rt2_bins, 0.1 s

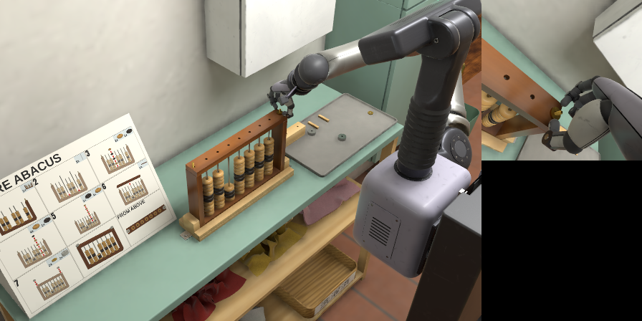R 491 -131 210, 0 0 -100, 98 -18 0, 14, tips 14 20 90, 14 57 92, 5 37 60, -8 34 54. Base. Camera -277 762 1086, 54 -52 -66, -70 -71 0

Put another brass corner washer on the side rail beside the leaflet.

0 128 128 133 128 128 128 212 128 129 128 128 128 128 128 128 128 128 128 128 128 128 128
